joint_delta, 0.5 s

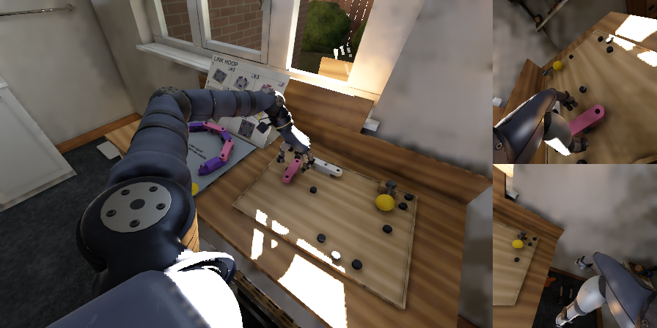R joints 111 36 -80 112 79 -96 74, 500 -97 1061, 0 0 -100, 100 0 0, 96, tips 15 -12 123, 21 106 124, 4 106 125, -13 107 122, -28 104 102. L joints 83 71 -96 77 126 -62 -72, 528 413 787, 0 0 -100, -40 91 0, 63, tips 15 -8 124, 23 -86 125, 6 -86 125, -10 -40 66, -21 -39 60. Torso joints 567. Head 56 43. Camera 97 68 1284, 41 60 -68, 83 -56 0

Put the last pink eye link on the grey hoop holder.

R500501500501500500500500 L460489502483511527470484t500493500i500509500m500508500r500500500l500500499 E499500
